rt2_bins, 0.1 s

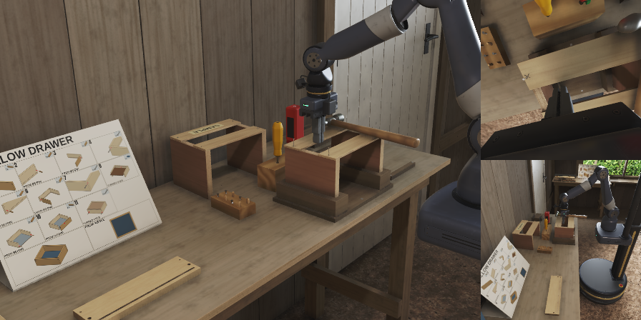R 492 106 187, 0 -1 -100, 0 -100 1, 3. Base. Camera -401 1343 714, 65 -67 -36, -73 -68 -3

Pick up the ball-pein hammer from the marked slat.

0 128 117 135 126 128 126 216 128 128 128
